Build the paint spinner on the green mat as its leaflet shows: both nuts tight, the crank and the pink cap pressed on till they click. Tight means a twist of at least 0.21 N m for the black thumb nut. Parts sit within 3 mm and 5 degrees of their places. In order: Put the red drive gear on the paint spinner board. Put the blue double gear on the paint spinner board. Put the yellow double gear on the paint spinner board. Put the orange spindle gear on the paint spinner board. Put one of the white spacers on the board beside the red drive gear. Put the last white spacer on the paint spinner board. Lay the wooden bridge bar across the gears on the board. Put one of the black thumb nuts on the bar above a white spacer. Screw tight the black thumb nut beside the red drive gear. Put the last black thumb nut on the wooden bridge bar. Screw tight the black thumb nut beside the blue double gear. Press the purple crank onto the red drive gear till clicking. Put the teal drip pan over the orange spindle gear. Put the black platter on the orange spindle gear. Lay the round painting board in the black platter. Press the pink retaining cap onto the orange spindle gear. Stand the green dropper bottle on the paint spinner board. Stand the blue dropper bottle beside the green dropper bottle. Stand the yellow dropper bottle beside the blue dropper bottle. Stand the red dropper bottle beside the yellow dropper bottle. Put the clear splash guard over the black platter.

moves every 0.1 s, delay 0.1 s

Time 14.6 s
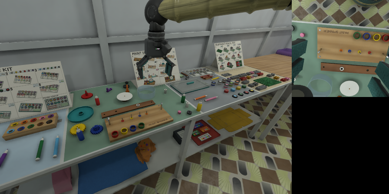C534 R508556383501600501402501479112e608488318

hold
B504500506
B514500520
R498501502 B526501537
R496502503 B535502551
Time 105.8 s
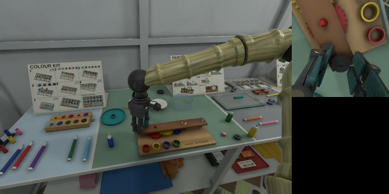C533 R492608358500600501460501408039e607517346

R499500500501447500500
R500500500500447500500e505519508
R500500500500448500500
R500501500500448500500e504517507
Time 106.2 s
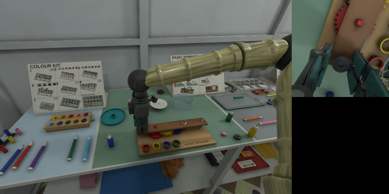C533 R492608358500600501537501407039e609525349

R499500499500447500500
R499500499500447500500e503516506
R499500500500448500500
R500500500500448500500e503516506
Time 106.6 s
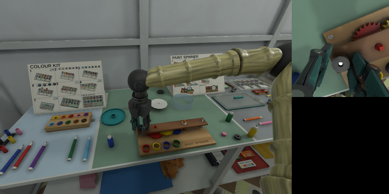C533 R492608358500600501596500471039e611533352

R500499499500448500500
R500500499500448500500e502515505
R499500500500451500500
R500501500500461500500
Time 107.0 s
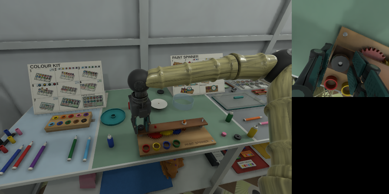C533 R492608358500600501592500539039e611538354

R499500500500473500500e501508503
R500500499500486500500
R500500500
hold
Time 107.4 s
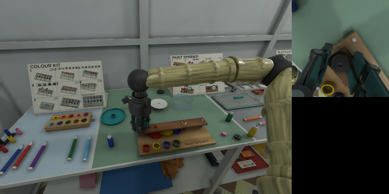C534 R492608358500600500567500574039e612541355

R499499499500501500481
hold
R500500500500500500500
hold
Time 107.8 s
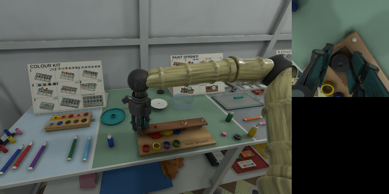C534 R492608358500600500568500573028e612541355

hold
hold
R500500500500500500493
R500500500500500500504
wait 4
R499500500500522500500
R499500500500544500500e500490497
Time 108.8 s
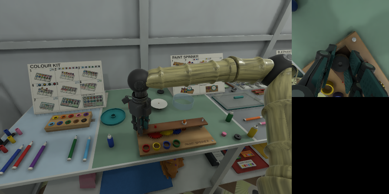C534 R492608358500600501568499574026e612541355

R499500500500552500500
R500500500500553500500e499487495
R500500500500553500500
R500500500500552500500e499487495
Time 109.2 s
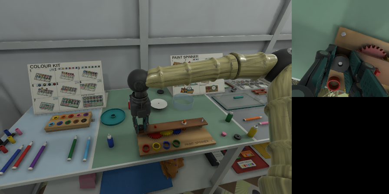C533 R492608358500600501599500511026e611535353

R499500500500552500500
R499500501500553500500e497486495
R500500501500553500500
R500500501500553500500e498485493
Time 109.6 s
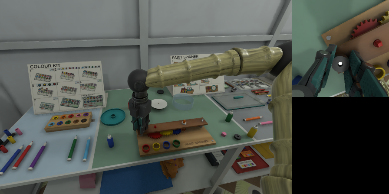C533 R492608358500600501578500437026e610529351

R500500501500552500500
R500500501500552500500e496484493
R500500500500553500500
R500500500500553500500e494483493
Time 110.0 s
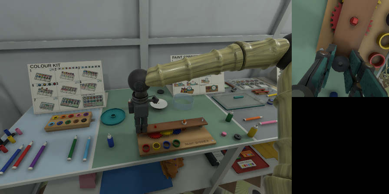C533 R492608358500600501499501400026e608520347

R500500500500552500500
R500500500500553500500e493481491
R500500500500553500500
R500500500499552500500e491480490
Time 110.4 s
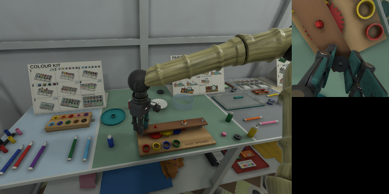C533 R492608358500600501435501424026e606514344

R500500500499553500500e490480490
R499500500500554500500e489478489
R499500500500554500500
R499500500500555500500e485475485
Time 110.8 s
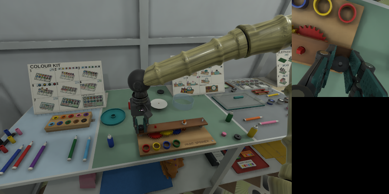C533 R492608358500600501400500504026e600501338

R499500499500555500500e484475485
R499500499500555500500e481473483
R499500499500552500500e479473482
R499500499500542500500
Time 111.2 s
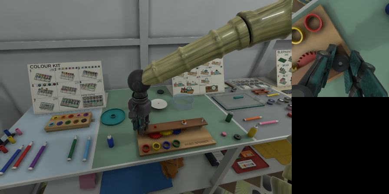C534 R492609358500600501428500569026e594493333

R499500499500529500513e486485489
R498500499500515499500
hold
R500499500500500500500
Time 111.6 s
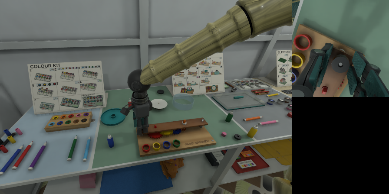C534 R492608357501600501467500595040e588486328

R500499500
R500500500
hold
hold
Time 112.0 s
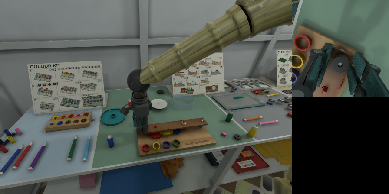C534 R492608357500600501467500594040e588486328

R500500500500496500500
R500500500500477500500e512513510
R500500500500456500500e521525517
R501500500500447500500e522529519
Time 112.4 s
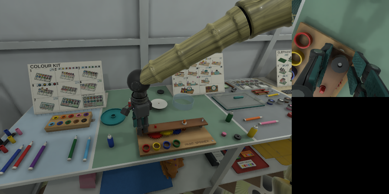C533 R492608358501600501453500588040e590488330

R501500500500445500500
R500500500500445500500e517527517
R500500500500445500500e516528517
R500500501500445500500e514527515
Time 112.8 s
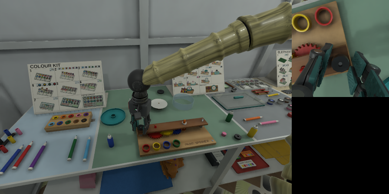C533 R492608358500600501401500516040e601503339

R500500500500445500500e512525513
R499500500500446500500e510524512
R500500500500447500500
R500500500500447500500e508520510
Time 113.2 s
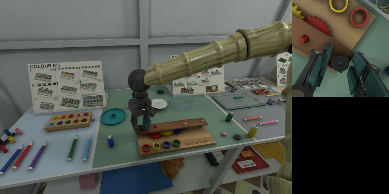C534 R492608358500600501421500439040e605513344

R499500500500447500500e507521511
R499501500500448500500e507520510
R500501500500448500500
R500500499500448500500e506517507
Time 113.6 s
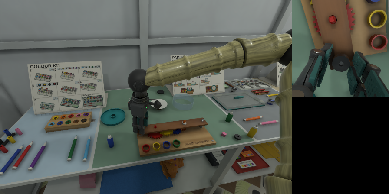C534 R492608358500600501488501401040e608521348

R499499500501448500500e505519508
R500500500501447500500
R500500500500447500500e504516506
R499500499500448500500
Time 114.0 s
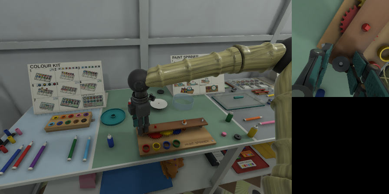C534 R492608358500600501555501416040e610527350

R499500500500448500500e502516506
R500500500500447500500
R500500500500448500500e502516506
R499500499500448500500
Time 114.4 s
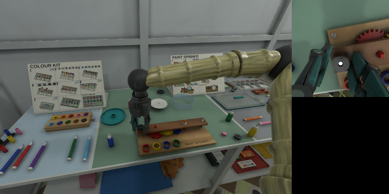C534 R492608358500600501598500480040e611533352

R499501499500447500500e500515506
R500500500500451500500
R500500500500461500500
R500500499500473500500e500509503
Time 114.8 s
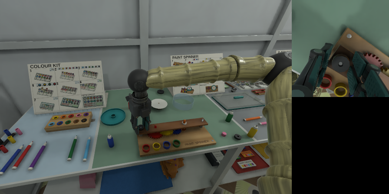C534 R492608358500600500580500560040e612540355

R499500499500486500500
hold
hold
R500500499500501500481
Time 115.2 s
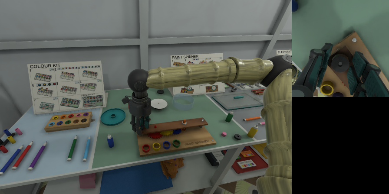C534 R492608358500600500567500574040e612542355

R500500500
hold
hold
hold
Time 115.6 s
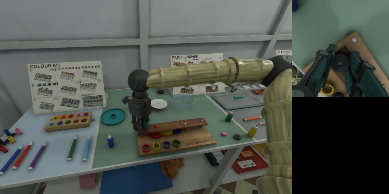C534 R492608358500600500568500573027e612542355

R500500500500500500493
R500500500500500500504
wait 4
R499500500500522500500
R499500500500544500500e498488496
R499500500500552500500
R499500500500552500500e499487496
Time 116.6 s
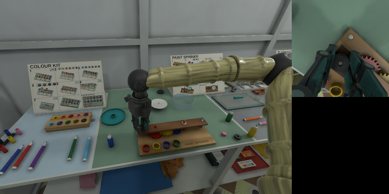C533 R492608358500600501592500539026e611537354

R500500500500552500500
R500500501500553500500e498487495
R500500501500553500500
R500500501500553500500e498486495
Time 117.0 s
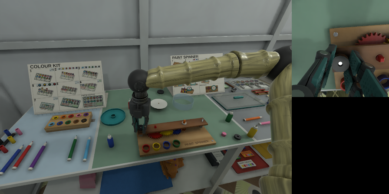C533 R492608358500600501596500472026e611533353

R500500501500553500500
R500500501500553500500e497485494
R500500501500552500500
R500499501500552500500e496484493
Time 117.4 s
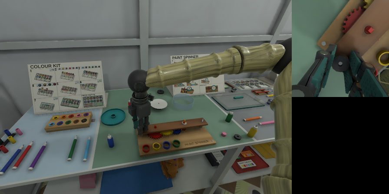C533 R492608358500600501547501412026e610526350

R500499501500552500500
R500499500500553500500e495483492
R500499500500553500500
R500499500500553500500e493481491
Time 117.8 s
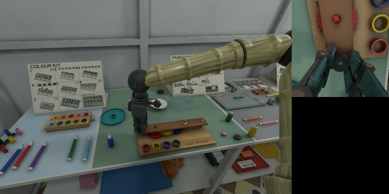C533 R492608358500600501460501408026e607516346

R500499500500553500500
R500499500500552500500e492480490
R500499500500553500500
R500499500500554500500e489478489
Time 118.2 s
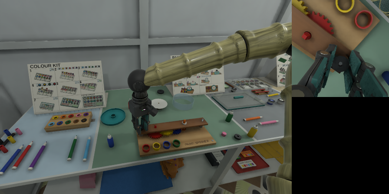C533 R492608358500600501411501455026e604510343

R499499500500555500500
R499499499500555500500e486475486
R499499499500555500500
R499499499500556500500e482473483
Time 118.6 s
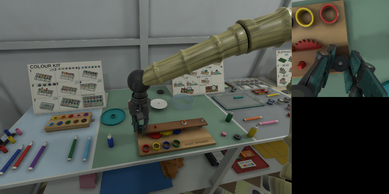C534 R492608358501600501410500543026e597497335

R499499499500553500500
R499499499500542500500e484479485
R498499499500529500513
R498499499500516500500
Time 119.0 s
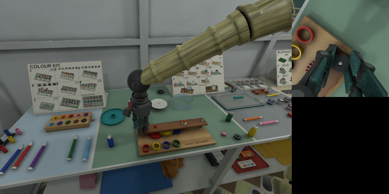C533 R492608358501600501454500589026e591489330

hold
R500500500
hold
hold
